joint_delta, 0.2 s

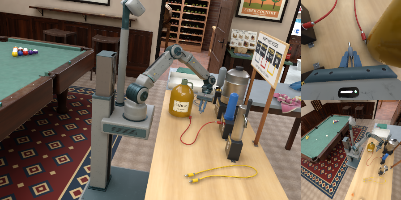R joints -55 47 -31 89 0 71 134, 502 217 54, -13 -49 -86, -96 27 -1, 15. Torso joints 447. Base. Camera 254 -1494 797, -7 92 -39, 99 12 11

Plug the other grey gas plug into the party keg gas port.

R480481506489449497438485 B500500500
